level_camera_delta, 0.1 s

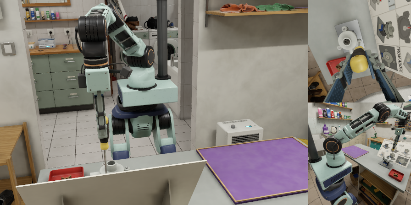R -159 363 803, 0 100 0, 22 0 -98, 31. Base. Camera 636, -1 34 94, 100 2 0

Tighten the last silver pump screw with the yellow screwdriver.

R500503500500530500469 B500500500
